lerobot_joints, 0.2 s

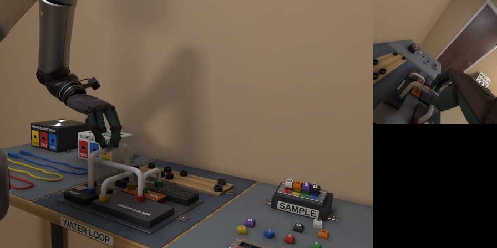R joints -25 50 32 96 119 -96 -23, 435 188 127, 9 -32 -94, 26 -91 33, 14, tips 15 32 124, 24 61 126, 7 61 125, -10 41 64, -21 39 57. Torso joints 691. Camera 20 -558 328, 65 74 -17, 75 -66 4
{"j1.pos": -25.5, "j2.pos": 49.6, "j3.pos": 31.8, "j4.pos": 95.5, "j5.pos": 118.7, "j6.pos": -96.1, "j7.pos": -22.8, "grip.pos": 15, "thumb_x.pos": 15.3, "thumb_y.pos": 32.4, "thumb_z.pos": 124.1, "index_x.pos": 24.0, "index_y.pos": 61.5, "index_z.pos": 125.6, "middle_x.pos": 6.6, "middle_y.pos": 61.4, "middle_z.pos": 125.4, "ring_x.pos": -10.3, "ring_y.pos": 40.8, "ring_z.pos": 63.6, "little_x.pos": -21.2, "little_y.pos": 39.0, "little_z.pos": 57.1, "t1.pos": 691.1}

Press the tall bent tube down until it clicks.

{"j1.pos": -26.1, "j2.pos": 49.5, "j3.pos": 31.7, "j4.pos": 95.2, "j5.pos": 118.5, "j6.pos": -97.1, "j7.pos": -22.8, "grip.pos": 6, "thumb_x.pos": 15.3, "thumb_y.pos": 36.4, "thumb_z.pos": 124.1, "index_x.pos": 24.0, "index_y.pos": 55.5, "index_z.pos": 125.6, "middle_x.pos": 6.6, "middle_y.pos": 56.4, "middle_z.pos": 125.4, "ring_x.pos": -10.4, "ring_y.pos": 40.6, "ring_z.pos": 65.9, "little_x.pos": -20.8, "little_y.pos": 39.4, "little_z.pos": 59.5, "t1.pos": 691.1}
